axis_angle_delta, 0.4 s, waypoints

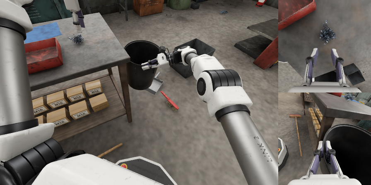R 639 177 742, -31 88 -37, 86 42 28, 6. L 628 521 911, -2 12 -99, 96 30 2, 40. Camera 126 28 1208, 56 20 -80, 34 -94 0

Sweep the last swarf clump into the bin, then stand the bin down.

right position: 0.0 0.0 0.1; rotation: 0.57 -0.82 0.05 0.8; gripper: 0.0
left position: -1.1 12.4 0.0; rotation: 0.28 0.09 -0.95 16.9; gripper: 4.0
